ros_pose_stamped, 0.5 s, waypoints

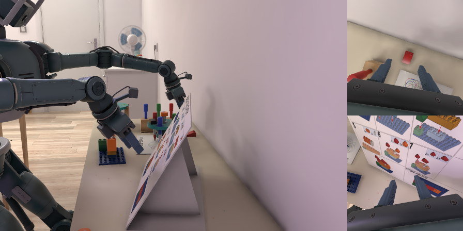R 479 -235 155, 47 33 -82, 57 -82 0, 44. L 644 370 114, 38 9 -92, 24 -97 0, 66. Base. Camera 574 -1157 473, 1 97 -24, 100 -1 2
right_pose: {position: {x: 0.4789, y: -0.2351, z: 0.1552}, orientation: {x: -0.909, y: -0.286, z: -0.288, w: 0.092}}
right_gripper: {position: 0.0443}
left_pose: {position: {x: 0.6442, y: 0.3697, z: 0.1143}, orientation: {x: -0.973, y: -0.118, z: -0.199, w: 0.024}}
left_gripper: {position: 0.0656}
base: {forward: 0.0000, left: 0.0000, turn_left: 0.000}

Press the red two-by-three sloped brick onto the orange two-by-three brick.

right_pose: {position: {x: 0.4788, y: -0.2350, z: 0.1553}, orientation: {x: -0.909, y: -0.287, z: -0.288, w: 0.093}}
left_pose: {position: {x: 0.6608, y: 0.3723, z: 0.0680}, orientation: {x: -0.977, y: -0.071, z: -0.201, w: 0.010}}
